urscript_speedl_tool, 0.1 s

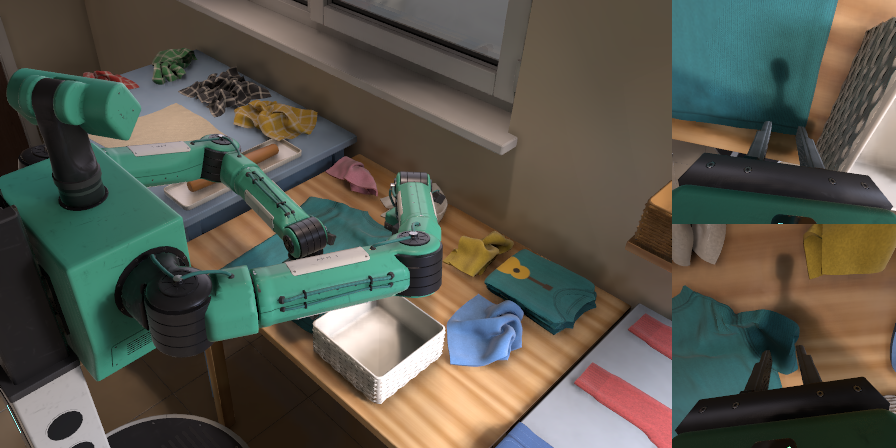R 170 1066 1214, -1 100 0, 73 1 -68, 36. L -66 1069 1041, -1 100 0, 73 1 -68, 36. Base. Camera 1114, 0 62 78, 100 0 0

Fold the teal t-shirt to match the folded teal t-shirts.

speedl(in_tool([0.000, 0.000, 0.031, 0.00, 0.00, 0.00]), a=5) # right
rq_move(172) # right
speedl(in_tool([-0.001, 0.000, 0.029, 0.00, 0.00, 0.00]), a=5) # left
rq_move(171) # left
set_base([0.000, 0.000, 0.00])
